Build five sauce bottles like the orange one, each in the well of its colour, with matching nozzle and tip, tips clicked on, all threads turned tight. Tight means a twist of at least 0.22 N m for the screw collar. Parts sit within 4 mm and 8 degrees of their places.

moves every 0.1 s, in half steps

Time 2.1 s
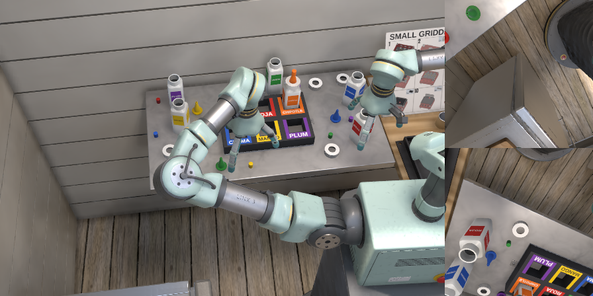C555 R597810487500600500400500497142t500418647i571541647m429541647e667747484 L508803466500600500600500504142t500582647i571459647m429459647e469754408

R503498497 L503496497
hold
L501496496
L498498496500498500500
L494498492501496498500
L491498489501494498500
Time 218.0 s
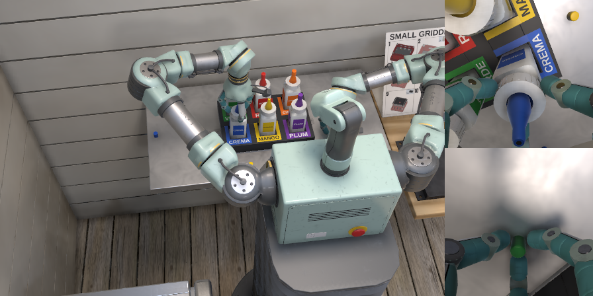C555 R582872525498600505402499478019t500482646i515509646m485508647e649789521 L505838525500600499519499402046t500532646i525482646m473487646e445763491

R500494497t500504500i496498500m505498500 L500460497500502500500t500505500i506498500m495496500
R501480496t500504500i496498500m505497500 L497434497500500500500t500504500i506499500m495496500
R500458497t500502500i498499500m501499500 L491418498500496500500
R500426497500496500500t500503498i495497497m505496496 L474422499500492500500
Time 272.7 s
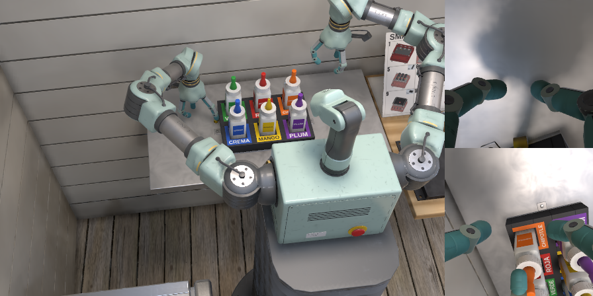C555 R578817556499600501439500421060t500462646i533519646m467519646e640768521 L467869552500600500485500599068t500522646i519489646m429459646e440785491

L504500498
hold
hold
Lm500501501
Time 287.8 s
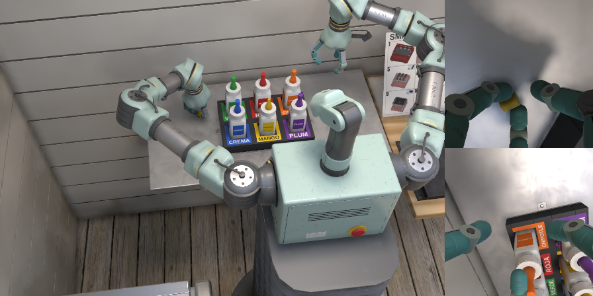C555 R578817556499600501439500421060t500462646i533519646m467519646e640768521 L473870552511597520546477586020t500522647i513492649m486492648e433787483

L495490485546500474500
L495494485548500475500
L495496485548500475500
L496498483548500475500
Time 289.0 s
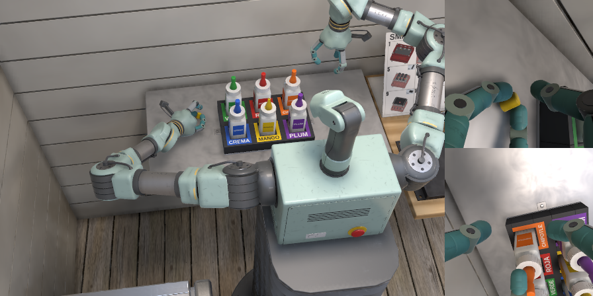C555 R578817556499600501439500421060t500462646i533519646m467519646e640768521 L471869548542546578522411540020t500522647i513492649m486492648e417813444

L500498494
hold
L503498497
hold
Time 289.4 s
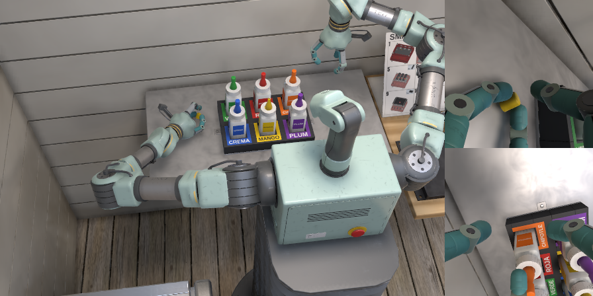C555 R578817556499600501439500421060t500462646i533519646m467519646e640768521 L471869548543541580520409536020t500522647i513492649m486492648e418817442

hold
Li501499500m499499500
Li502499500m498499500
hold
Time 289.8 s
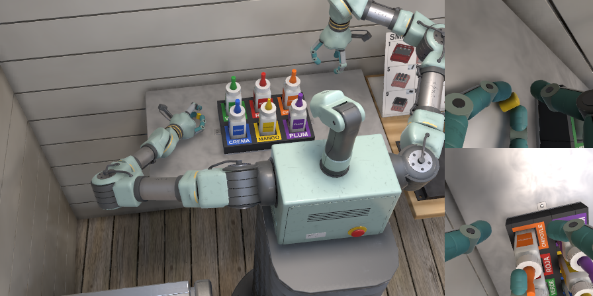C555 R578817556499600501439500421060t500462646i533519646m467519646e640768521 L471869548543541580520409536022t500522647i515491649m485491648e418817442

Li502499500m498499500
Li502499500m498499500
Li502499500
Li502499500m498499500
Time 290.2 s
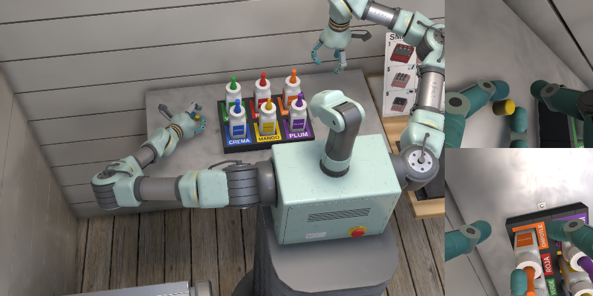C555 R578817556499600501439500421060t500462646i533519646m467519646e640768521 L471869548543541580520409536024t500522647i517490649m483490648e418817442

Li502499500m498499500
Li502499500
Li502499500m498499500
Li502499500m498499500
Li502499500
Li502499500m498499500
Li502499500
Li502499500m498499500
L503494497i502499500
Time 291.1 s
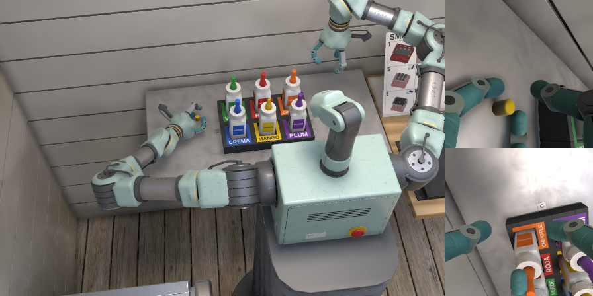C555 R578817556499600501439500421060t500462646i533519646m467519646e640768521 L471869548543541580520409536031t500522647i521487649m478487648e418817442

L503488497
L504480498i502499499m499500499
L504472498496500502500
L503468500489500507500i500500499m500500499
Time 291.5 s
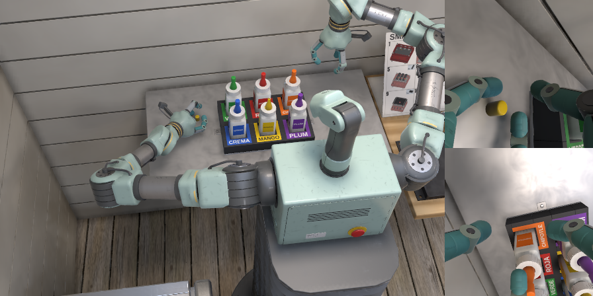C555 R578817556499600501439500421060t500462646i533519646m467519646e640768521 L471866548543542580520409537033t500522647i523486648m478487647e417815442

L501468498481500510500i499501499m501500499
L501472498476498513500i498501499e496436536
L501476498467498517500e500448537
L504480498461500522500
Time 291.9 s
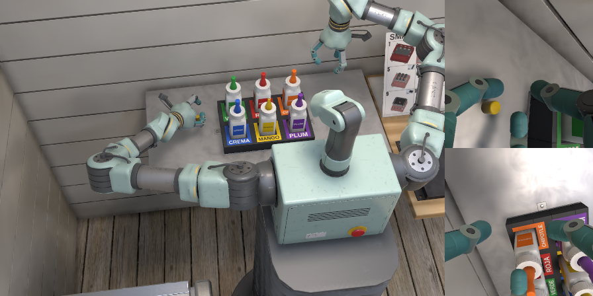C555 R578816556499600501439500421060t500462646i533519646m467519646e640768521 L470863548538557573526418551031t500522647i522487647m479487647e416804447

L507482498452502525500
L507486498450502528500
L507488498447502528500
L506490500447502528500
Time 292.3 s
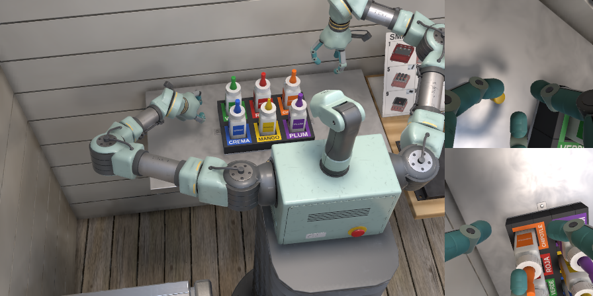C555 R578817556499600501439500421060t500462646i533519646m467519646e640768521 L470862548528581552538441571031t500522647i521487647m479487647e418797456

L506492500447500528500
L506492500450500528500
L506494500450500528500
L504494501451500527500
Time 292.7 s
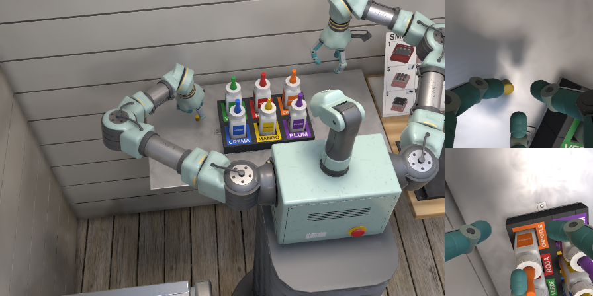C555 R578817556499600501439500421060t500462646i533519646m467519646e640768521 L470862547514596525546471584031t500522647i521487647m479487647e425791472

L503494500455500525500
L503494500462500523500
L503494500470500517500
L503496500480500512500
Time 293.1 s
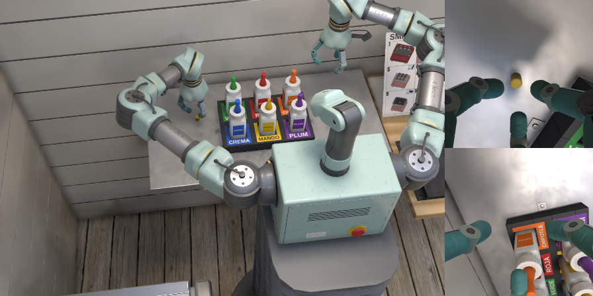C555 R578817556499600501439500421060t500462646i533519646m467519646e640768521 L470861547502600504548496588031t500522647i521487647m479487647e434786484

L503496500489500507500
hold
hold
hold
L501506498t500501500i498501500m502501500
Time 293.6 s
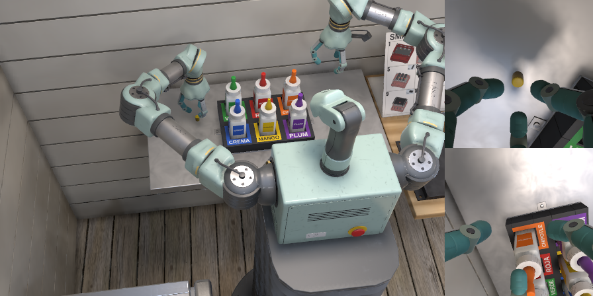C555 R578816556499600501439500421060t500462646i533519646m467519646e640768521 L470861547500600500548500588031t500522647i521487647m479487647e436785487

L501518498
L503532497
L503538497
L503538497
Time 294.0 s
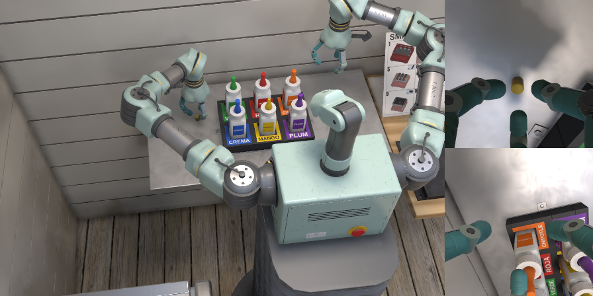C555 R578817556499600501439500421060t500462646i533519646m467519646e640768521 L470866547500600500548500588029t500522647i520488647m481488647e437787488

L501534498
L501522498
L500512497
L501504498
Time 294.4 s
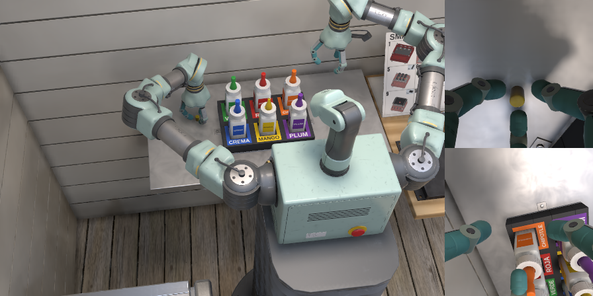C555 R578817556499600501439500421060t500462646i533519646m467519646e640768521 L470871547500600500548500588029t500523647i520488647m481488647e437790488

hold
hold
hold
Lt500495500i496503500m503502500
Lm504503500
